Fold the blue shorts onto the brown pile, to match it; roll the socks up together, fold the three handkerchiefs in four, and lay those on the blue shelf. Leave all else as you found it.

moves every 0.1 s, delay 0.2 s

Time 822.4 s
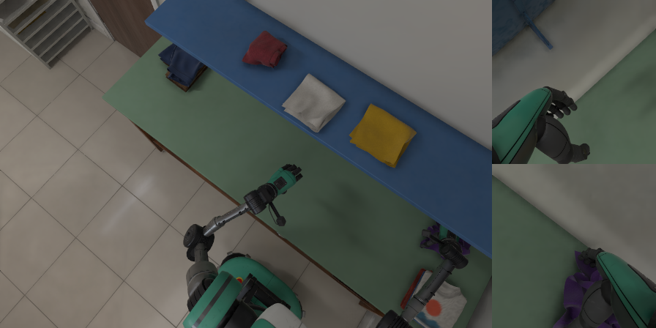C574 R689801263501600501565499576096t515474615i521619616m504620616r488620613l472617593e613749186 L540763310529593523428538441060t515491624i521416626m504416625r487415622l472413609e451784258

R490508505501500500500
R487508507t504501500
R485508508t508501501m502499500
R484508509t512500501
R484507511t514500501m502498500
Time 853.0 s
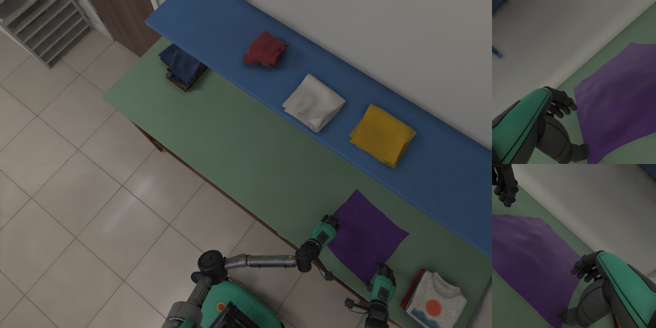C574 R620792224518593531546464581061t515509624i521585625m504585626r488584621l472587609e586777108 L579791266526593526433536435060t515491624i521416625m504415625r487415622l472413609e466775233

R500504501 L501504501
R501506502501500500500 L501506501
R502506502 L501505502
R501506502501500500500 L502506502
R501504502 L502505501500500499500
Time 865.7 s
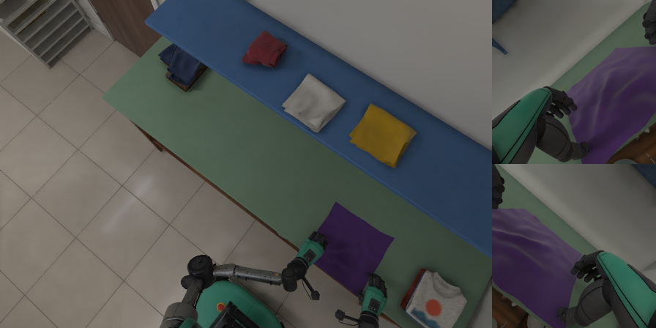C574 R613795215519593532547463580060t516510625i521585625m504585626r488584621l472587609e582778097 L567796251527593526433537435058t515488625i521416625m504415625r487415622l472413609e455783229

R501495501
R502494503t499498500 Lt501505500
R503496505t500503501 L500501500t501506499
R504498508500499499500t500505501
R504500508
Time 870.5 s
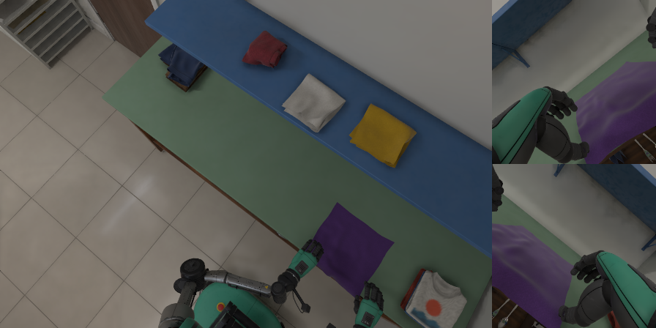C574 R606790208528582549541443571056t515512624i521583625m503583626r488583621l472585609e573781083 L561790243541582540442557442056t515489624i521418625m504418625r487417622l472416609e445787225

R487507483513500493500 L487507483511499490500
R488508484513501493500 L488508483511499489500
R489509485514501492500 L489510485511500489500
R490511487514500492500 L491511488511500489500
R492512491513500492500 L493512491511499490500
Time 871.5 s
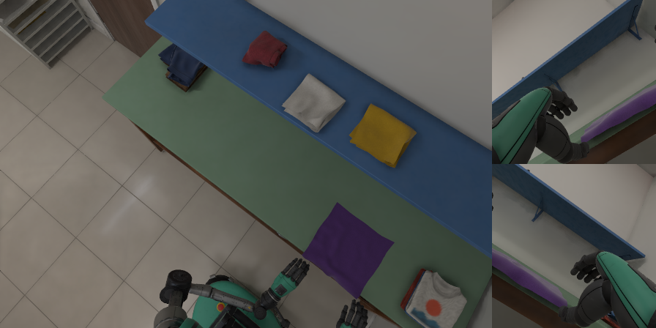C574 R596796195545541579521409535057t515511624i521583625m504583626r488583621l472585609e520794081 L551796231563540566472592471056t515489624i521418625m504417625r487417622l472415609e431793215

R498516499512500493500e497506518 L500516498510499491500
R499514499510500494500e506505512 L500514499509500492500
R499511499508500496500e509504507 L500511499507500494500
R499508500506500497500e508503505 L500508500504500496500
R500504500 L500504500502500498500
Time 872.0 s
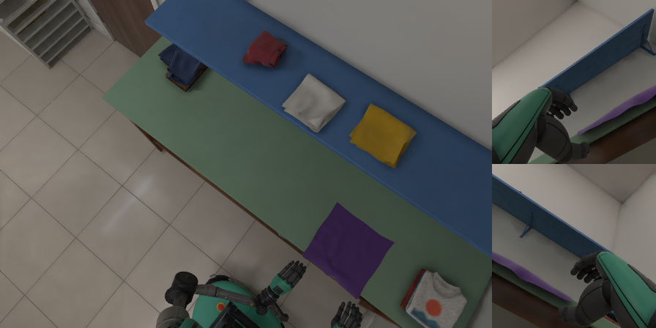C574 R595803194549517585508401514057t515511624i521583625m504583626r488583621l472585609e515797092 L551803230568515572490599489056t515489624i521418625m504418625r487417622l472415609e437795213

hold
R500500500
hold
R500500501 L500500501
R502500503 L501500503
R505500506e509502501 L504499506
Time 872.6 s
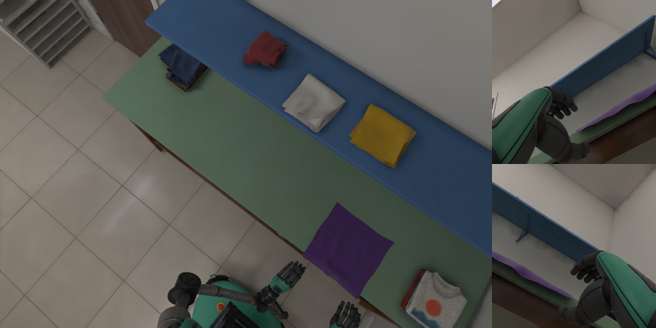C574 R595805194550511586506401509057t515511624i521583625m504583626r488583621l472585609e517798093 L551805230568510572493600493056t515489624i521418625m504418625r487417622l472415609e439795212

R508499509e516503500 L507498509
R510499511e520503501 L508498512
R510499513e520503503 L508499513499499500500
R510499513e520502504 L508499513
R509499512e517502504 L508498512
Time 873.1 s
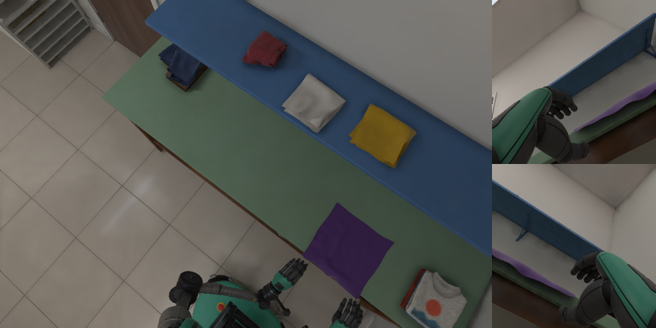C574 R598805197550511586506401509057t515511624i521583625m504583626r488583621l472585609e522799094 L553805233568510572493600493056t515489624i521418625m504417625r487417622l472415609e441795213

R509499510e514502504 L507498511500500501500
R506499508e511501503 L505499508
R504499505 L504499505
R502499502 L502499502
hold
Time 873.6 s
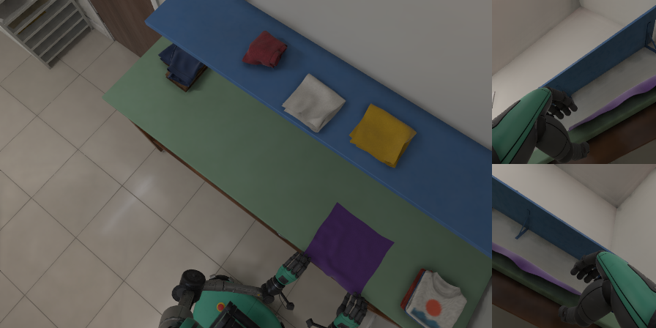C574 R603805203550511586506401509057t515511624i521583625m504583626r488583621l472585609e531800096 L557804239567511573493599492056t515489624i521418625m504418625r487417622l472415609e444794215

hold
R500498500t500505500i500495500m500495500r500495500l500496500 L499499500t500495500i500505500m500505500r500505500l500506500
R500497499e505499495 L499497500
R499496499t500505500i500495500m500495500r500495500l500496500e507498493 L499496499t500495500i500505500m500505500r500505500l500506500
R499496498t500504500i500495500m500494500r500495500l500496500e506498494 L500495499t500496500i500505500m500505500r500505500l500506500
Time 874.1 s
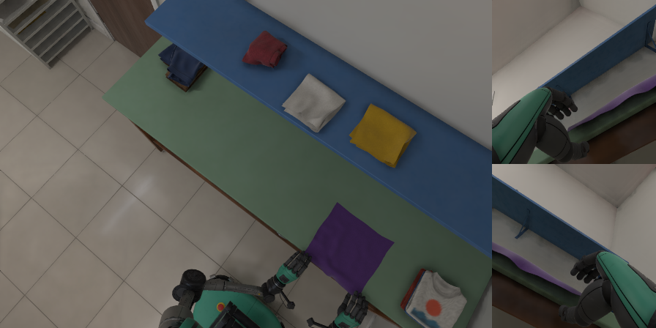C574 R603804204550511586506401509052t515514625i521580625m504580626r488580621l472582609e532800096 L558804240568511573493599492051t515487624i521420625m504420625r487420622l472419609e444794215

R500495499500499499500t500504500i500495500m500494500r500495500l500496500 L500495499t500496500i500505500m500505500r500505500l500506500
R500495499t500504500i500495500m500494500r500495500l500496500 L499495500t500496500i500505500m500505500r500505500l500506500
R500494500t500504500i500495500m500494500r500495500l500496500 L499494500t500496500i500505500m500505500r500505500l500506500
R499495499t500504500i500495500m500494500r500495500l500496500 L500494500t500496500i500505500m500505500r500505500l500505500
R499495500t500504500i500495500m500494500r500495500l500495500 L500495500t500496500i500505500m500505500r500505500l500505500
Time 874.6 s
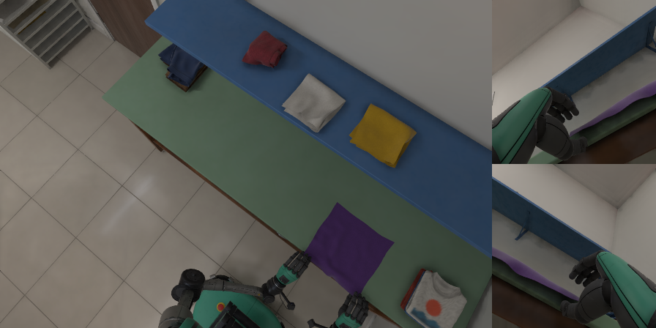C574 R603802203549511587505401509037t515520625i521572625m504571626r488573622l472576609e534799093 L557802239567511573493599492037t515480624i521428625m504428625r487427622l472428609e443793215

R500495500t500505500i500495500m500494500r500495500l500495500 L500496500t500495500i500505500m500505500r500506500l500505500
Rt500505500i500495500m500494500r500495500l500495500 L500496500t500495500i500505500m500505500r500506500l500505500
R500497500t499505500i500495500m499494500r500495500l500495500 L500497500t500495500i500506500m500505500r500506500l501505500
R500497500t499505500i500495500m499494500r500495500l500494500 L501498501t500495500i500506500m500505500r500506500l501505500
R501497501t500505500i500495500m500494500r500495500l500494500 L501498501t500495500i500506500m500505500r500506500l500505500
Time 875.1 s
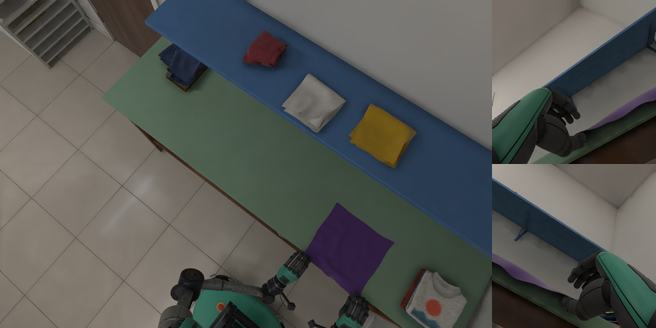C574 R603800203549511587505401509022t516526625i521564625m504562626r488565622l472569609e534799092 L557799239567511573493599492023t515474625i521436626m504436625r487436622l472436609e442793216

R501498501t500505500i500495500m500494500r500495500l501494500 L501498501t500495500i500506500m500505500r500506500l500505500
R501499501t500505500i500495500m500494499r500495500l501494500 L501499501t500495500i500506500m500505500r500506500l500505500
Rt500505500i500495500m500494499r500495500l500494500 Lt499495500i500506500m500506500r500506500l500505500
Rt500506500i500494500m500494500r500495500l500494500 Lt499495500i500506500m500506500r500506500l500505500
R500499500t500506500i500494500m500495500r500495500l500494500 Lt500494500i500507499m500506500r500506500l500505500
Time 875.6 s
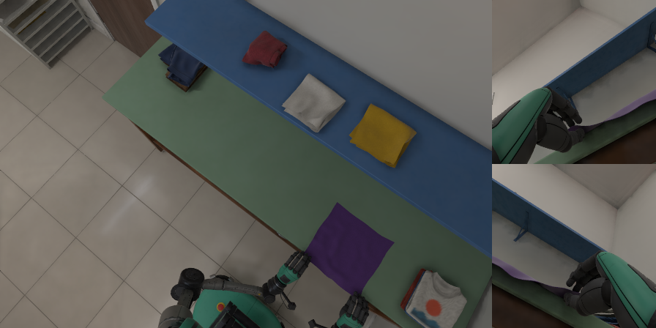C574 R603799204549510587505401509006t515534625i521557626m504552625r488557622l473559610e534799092 L558799240568511573493599492007t516466625i521445626m504444626r487446622l472444609e443793216

Rt500506500i500494499r500495500l500494500 Lt500494500m500506500r500505499l500504500
Rt500507499i500494498r500495500l500494500 Lt500493500m500505500
R500500500t500508499r500496500 Lt501492499
Rt500507498i499496499m501498499 Lt501492498m500503499
Rt501513495i499492497m501496498 Lt502485495i499508497m501505497
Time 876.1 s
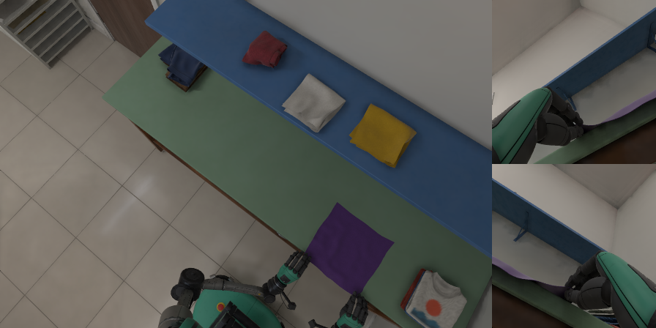C574 R603799204549510587505401509000t515539626i522552626m504548626r488549622l472550610e534799093 L558799240568511573493599492000t514462626i521449626m504451627r487453621l472450609e443793216

Rt501519492i498488495m501494497 Lt502479492i498512496m501507496
Rt502521492i498488495 Lt503478491i498512495
hold
Lt503479492
hold
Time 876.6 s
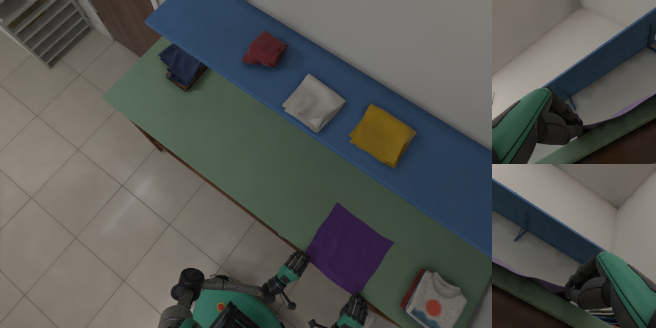C574 R603799204549510587505401509000t515540625i520551626m504547626r488547622l472548610e534799093 L558799240568511573493599492000t514461625i520450625m504452626r487453621l472451609e443793216

hold
L500500500
hold
hold
R500498500t502519493 L500498500t504479493
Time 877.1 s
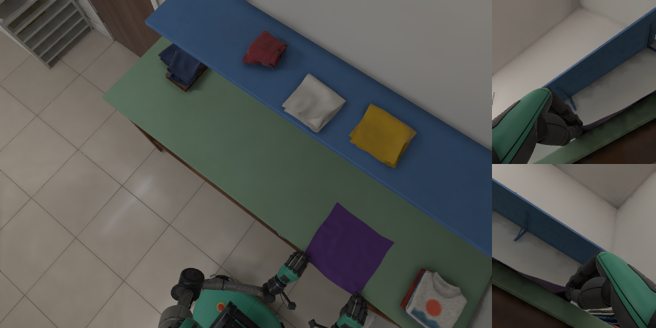C574 R603799204549511587505401509000t515540625i520552626m504547626r488547622l472548610e534799093 L558799240568511573493599492000t513461625i520452625m504452626r487453621l472451609e443793216

R500496500t502518493i500489496 L500496500t504480493i500508497
R500493500499500501500t502517493 L500493500499500501500t504481493i500507497m501505497
R500491500498500502500t502517494m500495498 L500490500
R500488500498500502500i500490496 L500488500498501501500
R500488500498500501500t502517494 L500488500498501502500
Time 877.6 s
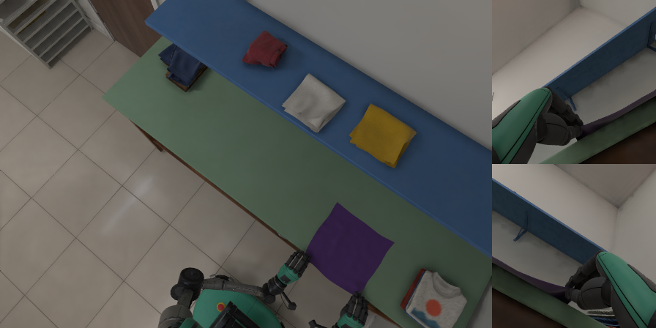C574 R604797204549512586506401510000t515540625i521551626m504547626r488547622l472548610e534799092 L558797240567512573492599491000t513461625i521452625m504452626r487453621l472451609e442793217

R500489500498500501500 L499489500t503482494
R500491500498500501500t501516494 L500491500499500501500
R500492500498500501500 L500492500499500501500
R501494500m501497498 L500494500499500501500
R500496500 L500496500
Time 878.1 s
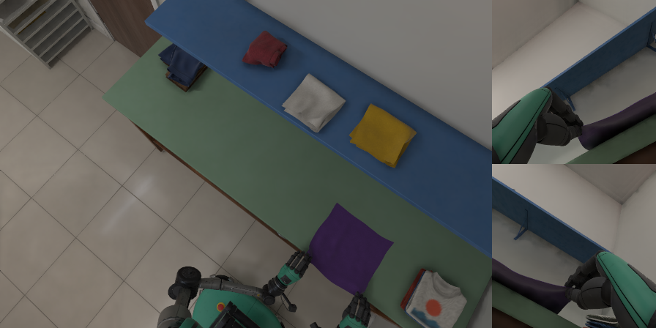C574 R604792204548517586508401514000t516541625i522552626m504546626r488547622l472548610e534798090 L558791240568516572489599488000t513461625i521453624m504452626r487453621l472451609e440792218

hold
hold
hold
hold
hold
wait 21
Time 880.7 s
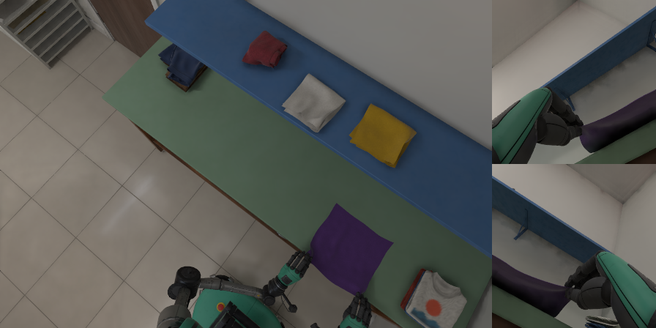C574 R604791204548517586509401515000t516541625i522552626m505547626r488547622l472548610e534798089 L558791240568517572489599488000t513461625i521453624m504452626r487453621l472451609e439792218

hold
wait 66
R501494500498500501500 L500494501499500501500
R502487501497500502500 L501488502497500502500
R503479502495500503500 L502480503496500504500
R504476503494501503500 L503475503495500505500
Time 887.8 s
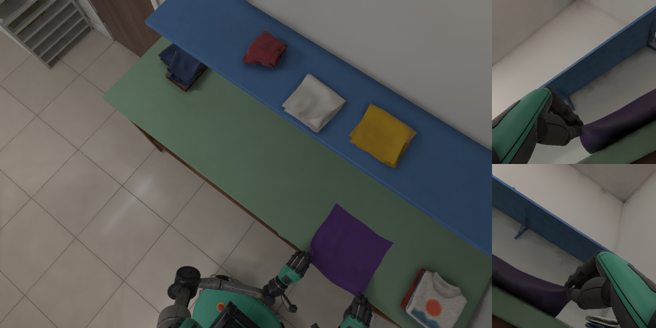C574 R604789204548519586509402516000t516541625i522552626m505547626r488547622l472548610e534798089 L558789241567518572488598487000t513461625i521453624m504452626r487453621l472451609e439792218

R505473503494501503500t501515495 L503472505495499505500
R504473503493501504500 L503472505494500505500
R503473503493501504500 L504473506494500505500e503496507
R503473504493502504500 L504473506495500505500
R504474504494502503500 L504474507495500505500
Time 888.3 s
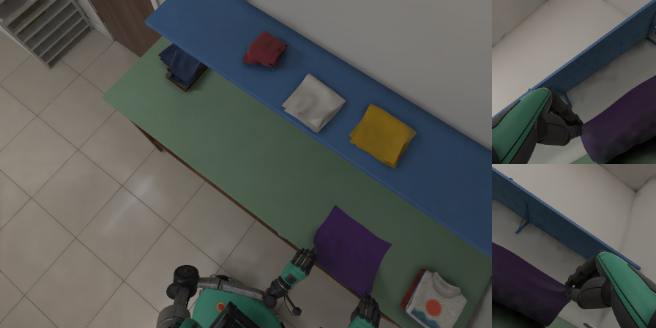C574 R606777206547531582516405527000t516541625i522552626m505547626r488547622l472548610e537798088 L560777243565531569479595477000t513461625i521453624m504452626r487453621l472451609e438791219

R503474504494501503500 L504474507494500505500t504483494
R503475503493501504500 L504474508494500505500
R503475503493501504500 L504474508495500505500
R502475504494503503500 L504475509495501505500
R501475505495504503500 L504476510496503504500e509488515
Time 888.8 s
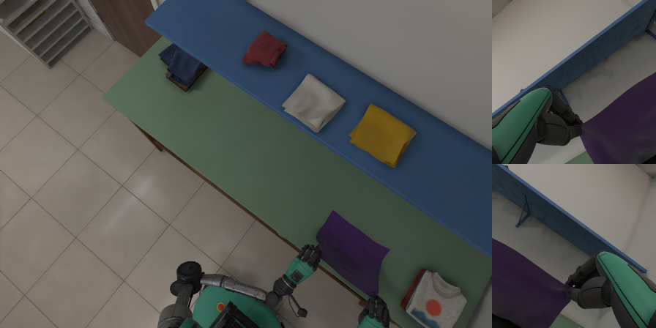C574 R607765208547544577523410538000t516541625i522552626m505547626r488547622l472548610e543798092 L562765246561544566470590468000t513461625i521453625m504451626r487453621l472451609e443789223

R500475506496504503500i498490496 L503476512497504504500
R499475508496504503500 L503475513497504504500
R498475509496505503500 L503475515496504504500
R496474509496505503500 L502475516496505504500
R494475510496505503500 L501476517497505504500
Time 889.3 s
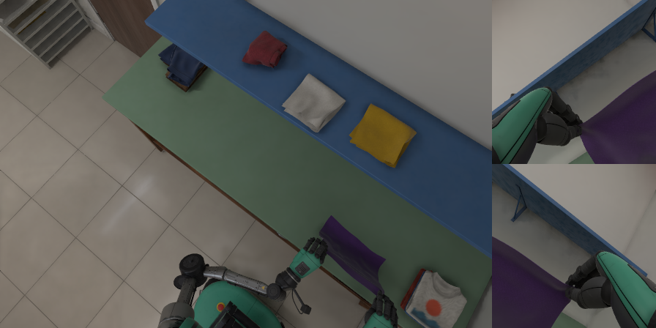C574 R608751211549554569532416543000t516542625i522553626m505547626r488547622l472548610e549800107 L564751253561554558461584463000t513460625i521453625m504451626r487453621l472451609e448782231

R493477511496504503500e516494531 L500477518497505503500
R492479511496504503500e522491526 L500479519497504503500
R492480510496505502500e520489527 L500480518497504504500
R491482510496505503500e518489526 L500483518497505504500
R489485510496505503500e518487524 L499485519497505503500
